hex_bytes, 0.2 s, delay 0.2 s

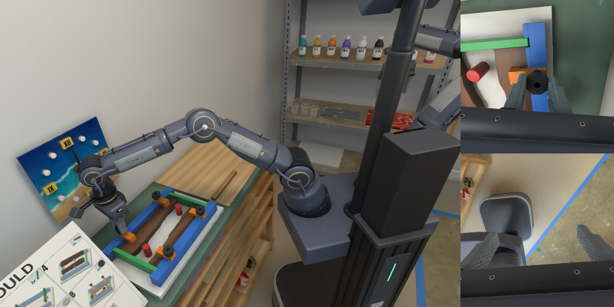R 628 455 1048, 0 100 0, 98 0 20, 110. L -394 635 566, 0 100 0, -80 0 60, 29. Base. Camera 1591, -4 56 83, 100 7 0

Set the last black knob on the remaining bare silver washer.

8008008008008008000008007FF8007E4801D21FFF800800800
